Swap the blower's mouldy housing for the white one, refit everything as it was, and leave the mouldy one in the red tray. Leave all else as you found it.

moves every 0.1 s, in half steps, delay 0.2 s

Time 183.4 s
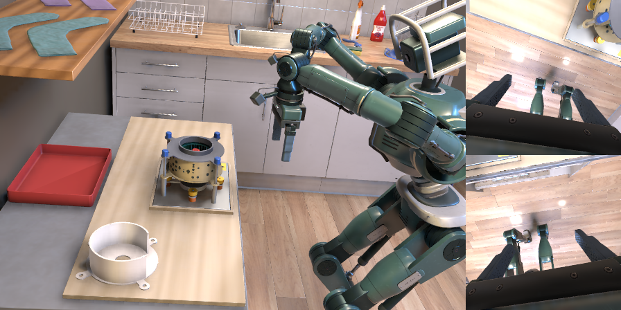C527 R563644631499600500488500599110e592601700 L543638533499600500489500599110e602596488

hold
B503500499
B512501498
B524501496
B536501495
B547502493
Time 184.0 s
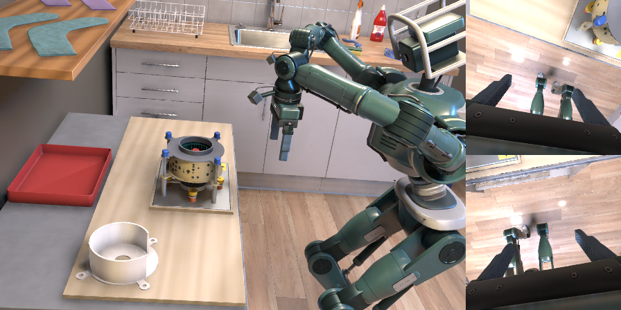C527 R559643631499600500489500599110e588601699 L538638533499600500489500599110e597596487

B555502491
B561502490
B564502490
B565502489
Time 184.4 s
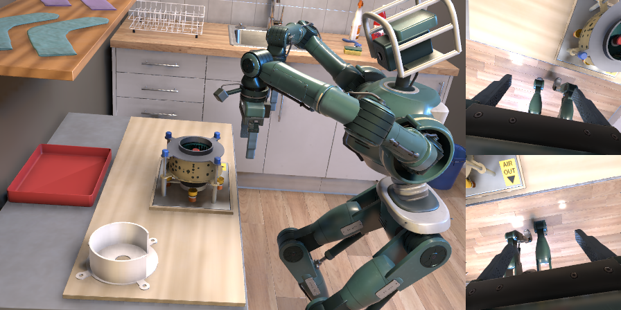C527 R537644630499600500491500600110e568601698 L514638533499600500492500600110e572596486

B564502489
B562502490
B556502491
B548502492
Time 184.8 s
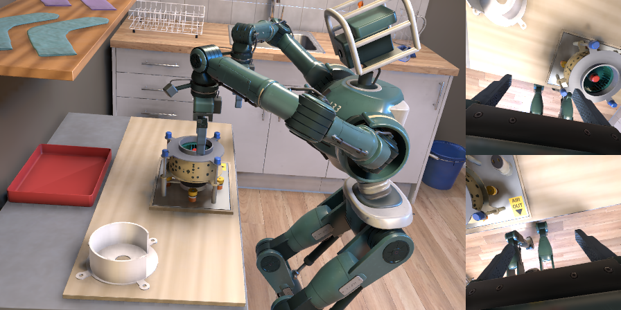C527 R511644630499600500495500600110e544601697 L484638533499600500495500600110e541596485

B539502494
B528501496
B516501497
hold
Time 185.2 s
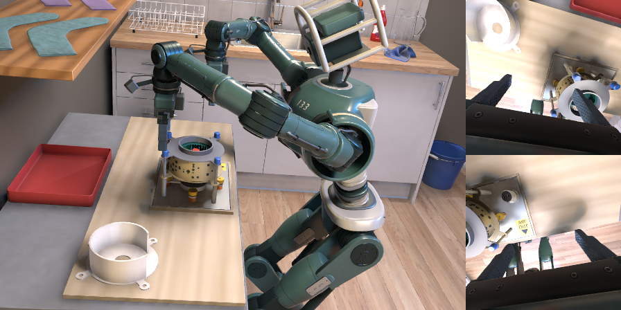C527 R495644630499600500496500600110e531601697 L467638534499600500497500600110e524596485

hold
hold
hold
hold
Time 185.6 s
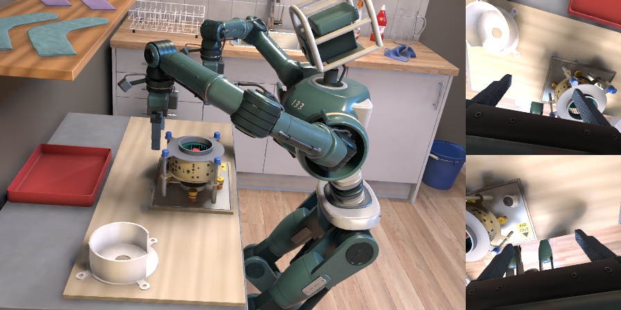C527 R493644630499600500497500600110e528601697 L465638534499600500497500600110e520596485

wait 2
E497513
E491536
E485556
E484559
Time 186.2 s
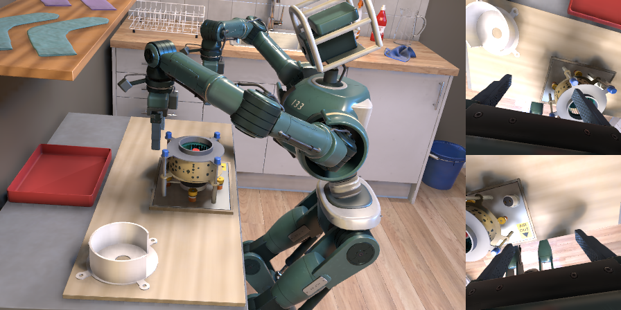C527 R493644630499600500497500600110e527601697 L465638534499600500497500600110e520596485

E489541
hold
hold
hold
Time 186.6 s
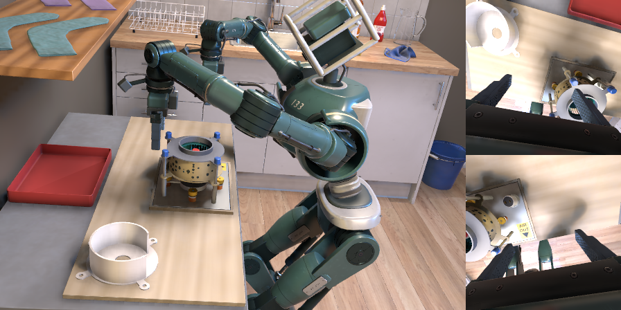C527 R493644630499600500497500600110e527601697 L465638534499600500497500600110e520596485

hold
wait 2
R492502488500498500460 L510504504500502500460
R485504474500496500460 L524508511500504500460
R471510451500494500460 L543514519500506500460
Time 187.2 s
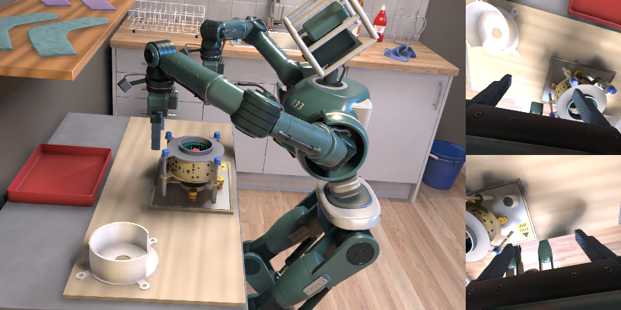C527 R493644630499600500497500600110e527601697 L465638534499600500497500600110e520596485

R458514431500490500460 L563520528500508500460
R448516415500488500460 L579526534500510498460
R445516408500488500460e440488412 L587528536500512498460e516496484
R443518406500486500460e447492406 L591530541500514498462e514494488
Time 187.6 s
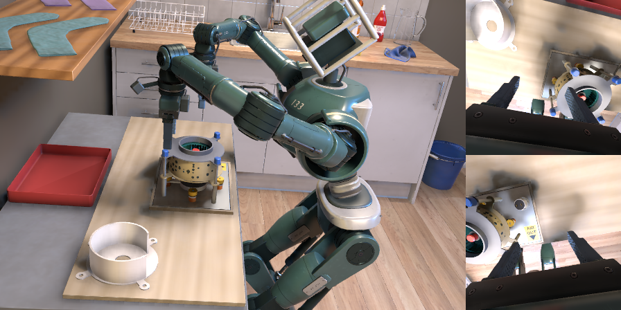C527 R486646618500600500491500600076e516599684 L476642539499600500503500600074e523597481

R443518406500486502500 L591530539500514498500e508496494
R444516412498488502500 L583528536500512498500e504496498
R450514423498488500500 L573524532502510498500e502494502
R464510443500492500500 L553516524502508498500
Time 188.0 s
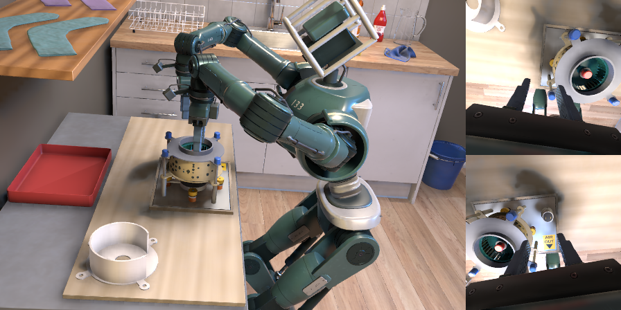C527 R475649600500600500482500598044e507598668 L492647547499600499511501599043e525596479

R479508463500496502500 L532510515
R490504484 L514504506
hold
L500500500
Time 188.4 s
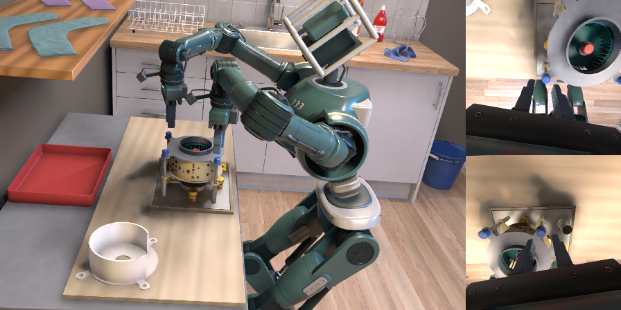C527 R468651587500600500476500597031e502600654 L504651552500600500517500599032e525595480

L500500500
R500502500
R500516500 L498508502498502500500
R498532502 L494516504
R498540502 L492530506500502500500
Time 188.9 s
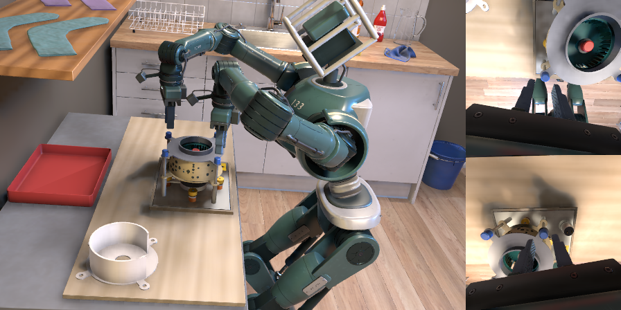C527 R467652587500600500476500597031e502601654 L505652552500600500517500599032e524595480

R500538502 L494540504
R500524500 L498538502
R500508500 L500526500
hold
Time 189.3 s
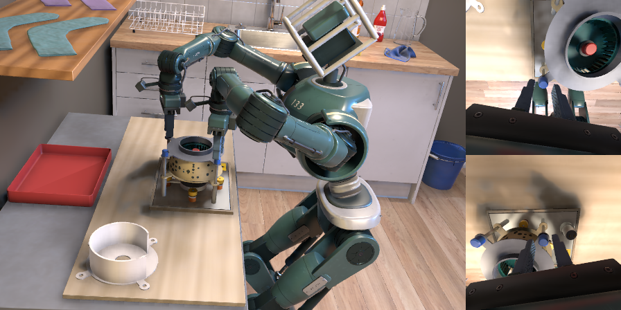C527 R467659587500600500476500597031e501604655 L503657553500600500518500598032e522597481

L500502500
hold
R500500500500498500468 L500500500500500500468
hold
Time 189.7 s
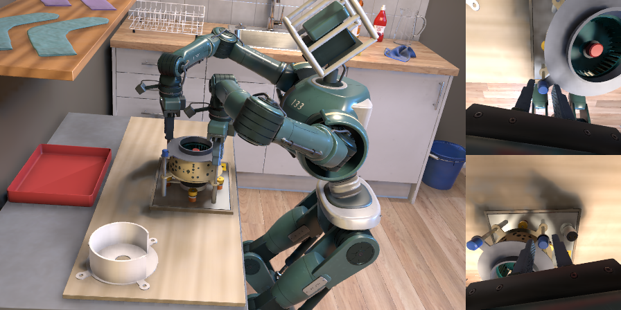C527 R467660587500600500476500597031e500604655 L503661553500600500518500598032e521598481

hold
hold
hold
hold
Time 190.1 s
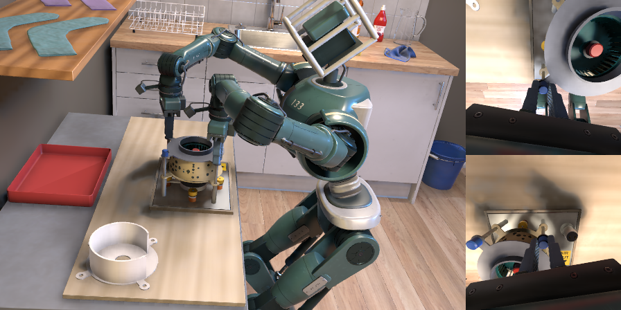C527 R467660587500600500475500597017e500604655 L503661553500600500518500598017e521598481

R500490500
R500474500
R507462518 L500490500
R519472553 L500472500
R530478581 L496458488e520484491
R535480597e539490593 L491460462e533492473
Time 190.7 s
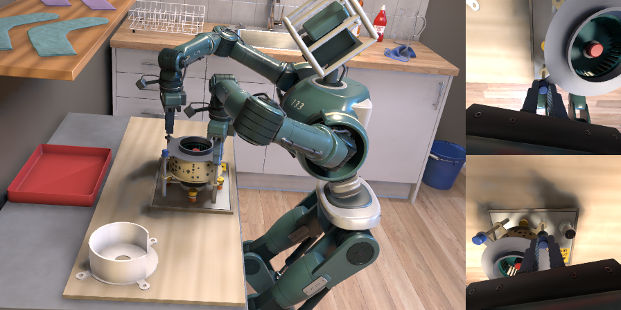C527 R468655590500600500475500597017e502602660 L503659553500600500518500598017e522598481

R537486601e547496597 L486478436
R537496603e549506593 L482506419
R535520599e550520589 L482540423
R533546591e546534579 L486568440
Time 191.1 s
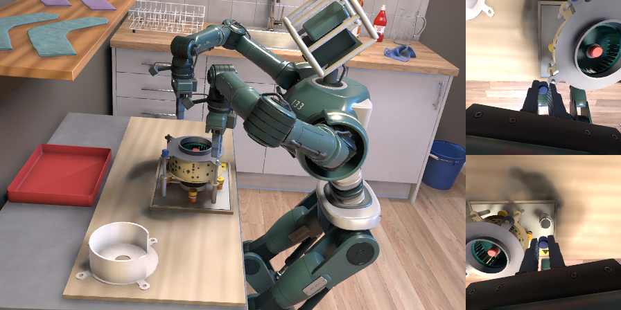C527 R475652610499600500475500597017e512602680 L501653543500600500518500598017e530600472

R526574571e536542563 L489586458
R517596546e521542541 L493594472
R513606528500500498500 L495596478
R509608522 L497598480
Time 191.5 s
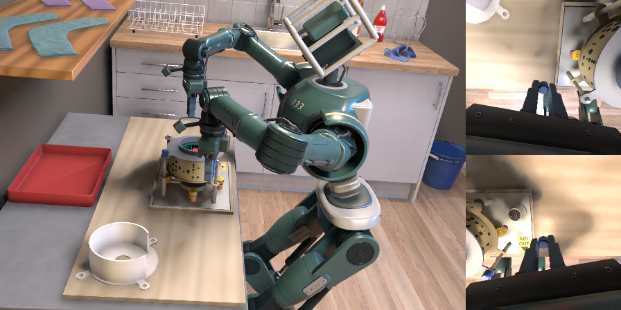C527 R481663628499600500476500597017e520610694 L498668531500600500518500598017e533609465

R507606518 L499592482
R508600514 L498582486
R506580510 L498564492e492518502
R502552506 L498544498e494508500
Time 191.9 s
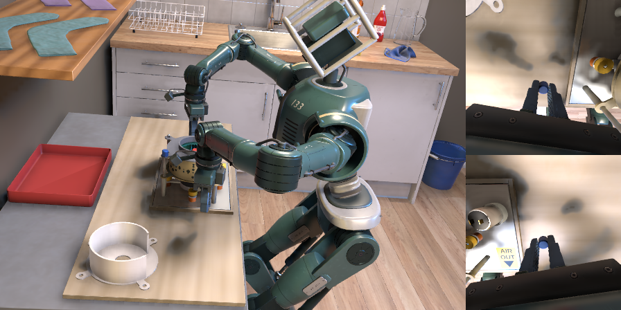C527 R483684632500600500476500597017e520618697 L498686528500600499518500598017e532616463

R500528502 L500522500
hold
hold
hold
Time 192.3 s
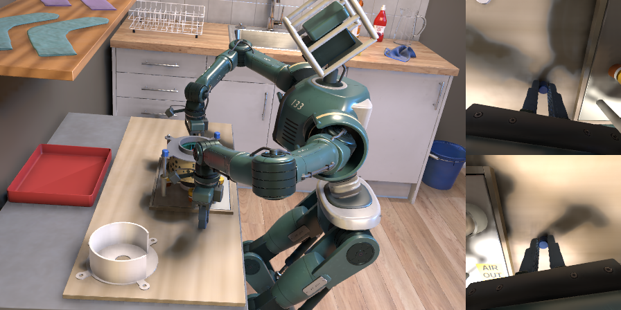C527 R483696633500600500476500597017e519623697 L497697527500600500518501598017e531620463

R500500500
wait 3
R500500500500500500515 L500502500500500500515
hold
hold
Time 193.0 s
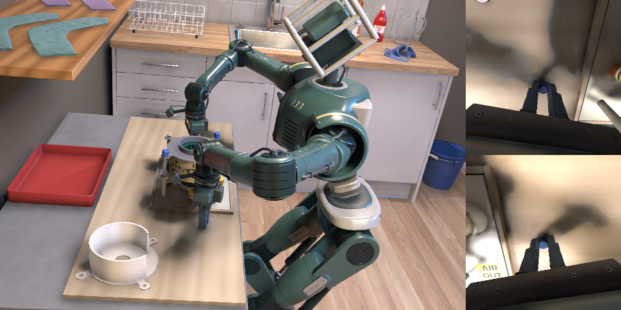C527 R483696633500600500476500597017e519623697 L497697527500600500518500598017e531620463

hold
L500498500
R500492500 L500488500
R500478498 L500474500
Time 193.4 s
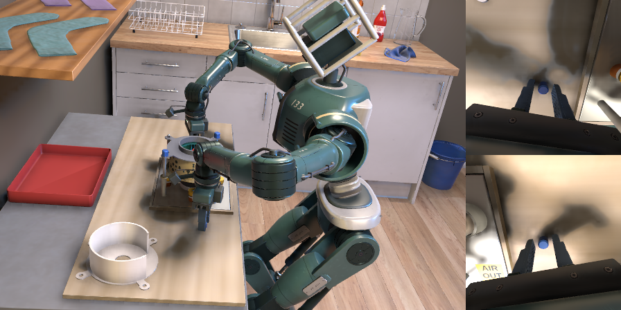C527 R483696633500600500476500597032e519623697 L497697526500600499518500598032e531620463

R504454492 L498448504
R506428486 L494420506
R511410478 L488400510
R513402470e498454486 L486394514e502454512
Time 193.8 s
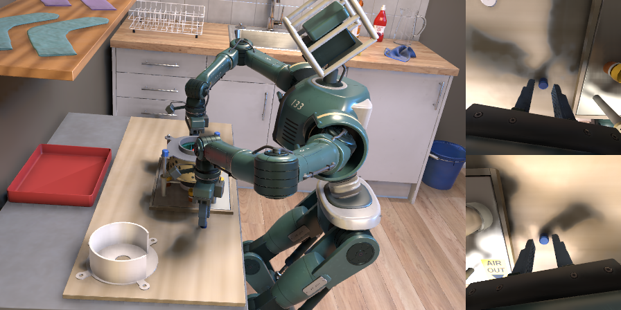C527 R484689632500600500476500597032e520619697 L497689527500600500518500598032e532616463

R515398466e495448480 L482392517e497448520
R517398462e495450476 L477394523e489450528
R523410451e489452468 L461410541e469456543
R530424435 L442432558e450460563
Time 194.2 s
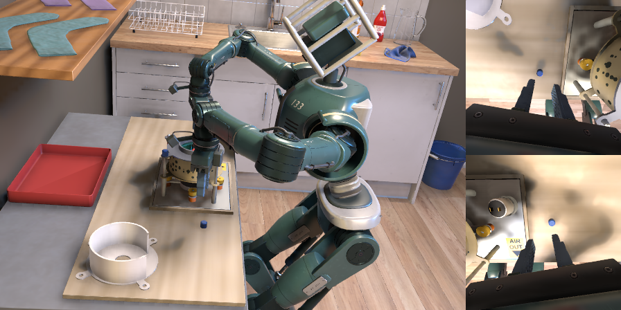C527 R487670627500600500476500597032e520612695 L494668530500600500518500598032e533609465

R538448421 L428462572e438468576
R545472411 L424486578e434482584
R545490409 L426500578e440492584
R540498415 L430502572
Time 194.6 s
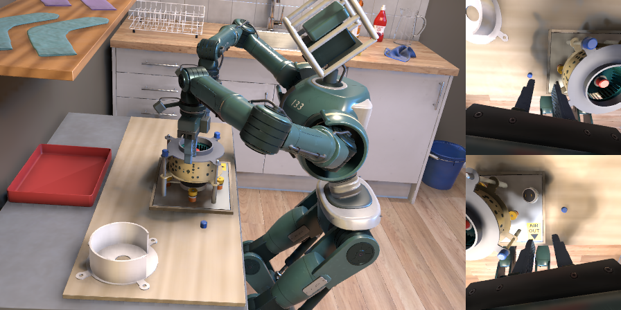C527 R495653611500600500476500597032e514600682 L481653543500600500518500598032e519599483

R532500437 L446502555
R519500461 L465502535
R511500480 L482504515
L494502506
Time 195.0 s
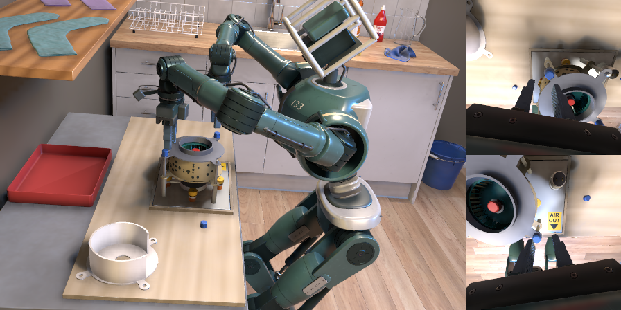C527 R503653596500600500476500597032e510596670 L468653557501600500518500598032e511599497

hold
hold
R498516500 L500516498
R498530500 L500530498
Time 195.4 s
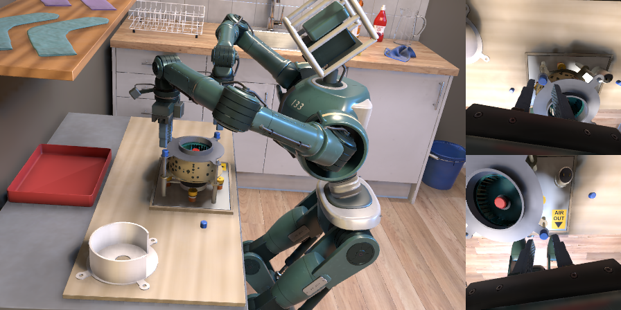C527 R504653594500600500476500597032e509596670 L467653558500600500518500598032e510599497

R500538500 L500538500
R500534502 L500534500
R500520502 L500522500
R500506500
